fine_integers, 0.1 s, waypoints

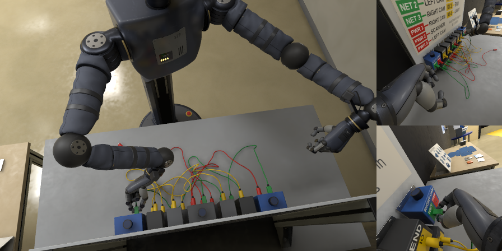R 509 -363 173, 72 -38 -59, -48 -87 -3, 0, tips 8 39 122, 16 62 126, 7 45 63, -10 42 56, -22 41 51. L 616 292 299, -40 -25 -88, -52 86 0, 16, tips 17 -25 106, 17 -69 107, 7 -44 74, -10 -40 66, -22 -40 59. Base. Camera 666 -243 1108, -35 21 -91, 49 87 1
50901,-36313,17310,25458,-6800,13083,0,839,3925,12226,1550,6219,12577,671,4542,6257,-1044,4247,5601,-2163,4130,5137,61621,29201,29886,7142,-25665,1834,1585,1737,-2526,10645,1720,-6859,10744,650,-4364,7413,-979,-3989,6649,-2171,-3959,5897,0,0,0

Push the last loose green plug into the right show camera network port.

50881,-36434,17110,25447,-6715,13238,0,1875,6982,10722,2242,2545,10662,668,4543,6247,-1058,4266,5551,-2107,4117,5199,61960,29124,29602,7142,-25629,1804,1678,1739,-2482,10625,1725,-6847,10738,652,-4365,7423,-983,-3991,6633,-2134,-3963,5836,21,-3,4
